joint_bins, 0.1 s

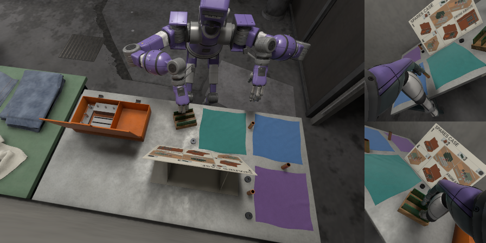R joints 130 50 -75 113 -108 81 -131, 554 -136 97, 0 0 -100, 97 25 0, 15, tips 15 32 124, 21 61 125, 4 62 125, -12 62 122. L joints 136 63 -66 127 80 -97 61, 472 206 157, 0 0 -100, -100 0 0, 96, tips 15 12 123, 21 -106 124, 4 -106 125, -13 -107 122. Torso joints 271. Base. Camera 1086 -129 955, -46 -1 -89, -4 100 1

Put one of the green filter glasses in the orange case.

127 128 128 128 127 127 127 28 128 128 128 128 128 128 128 127 128 128 128 128 128 128 128 128 128 128 128 255 128 128 128 128 128 128 128 128 128 128 128 128 128 128 128 128
